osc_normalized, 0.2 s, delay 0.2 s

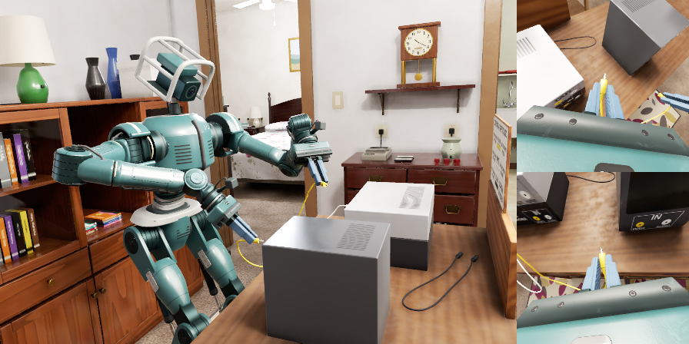R 534 -194 119, 64 29 -71, 42 -91 0, 11. L 622 22 236, 58 -40 -71, -57 -82 -1, 11. Base. Camera 1203 -934 494, -64 75 -20, 77 64 -6

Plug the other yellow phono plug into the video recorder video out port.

[0.000, 0.000, 0.000, 0.000, 0.000, 0.000, 1.00, 0.000, 0.000, 0.000, 0.000, 0.000, 0.000, 1.00, 0.006, -0.040, 0.098]
